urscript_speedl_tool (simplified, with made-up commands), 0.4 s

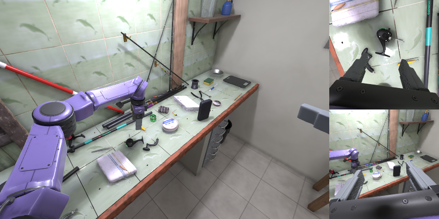R 300 155 218, -31 17 94, 93 -15 33, 94. L -146 527 571, -13 99 -8, -36 2 93, 70. Base. Head 26 38. Camera 676, 0 61 79, 100 0 0

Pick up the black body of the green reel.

right: speedl(in_tool([0.000, 0.000, 0.000, 0.00, 0.00, 0.00]), a=5)
right: rq_move(0)
left: speedl(in_tool([-0.023, 0.004, 0.148, 0.00, 0.00, 0.01]), a=5)
left: rq_move(185)
set_base([0.000, 0.000, 0.000])
set_head([0.00, 0.00])
